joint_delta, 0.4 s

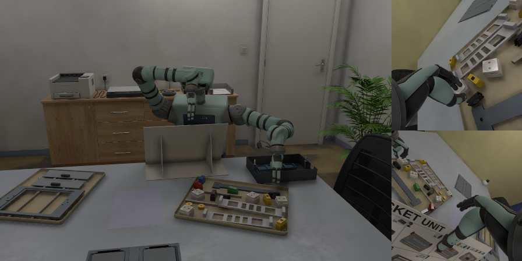R joints 159 51 -92 104 -109 99 -125, 487 4 310, 0 0 -100, 100 0 0, 81, tips 13 -10 103, 18 89 104, 3 90 105. L joints 78 74 -40 78 91 -80 48, 703 390 94, 0 0 -100, -100 -4 0, 16, tips 13 -25 104, 18 -53 105, 3 -55 105. Torso joints 88. Base. Camera 2015 209 742, -94 -12 -31, -12 99 0

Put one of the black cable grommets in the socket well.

L484500500504488517500505t500504501i500498501m500499500 B500500500
